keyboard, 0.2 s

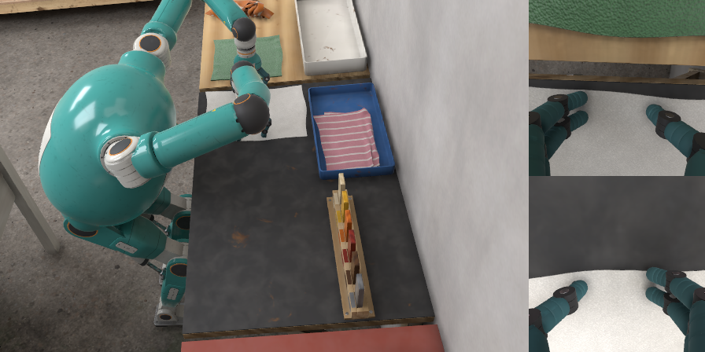R -135 1184 1259, -1 100 0, -100 -1 0, 61, tips 0 -40 145, 12 39 146, -12 39 146. L -140 1184 1480, -1 100 0, 100 1 2, 61, tips 0 40 145, 12 -39 146, -12 -38 147. Base. Camera 1201, -6 74 67, 100 8 0

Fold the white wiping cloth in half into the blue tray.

R> a1 r1 x18 thumb 0 3 0 index 0 -3 0 middle 0 -3 0 L> a1 x16 thumb 0 -3 0 index 0 3 0 middle 0 3 0
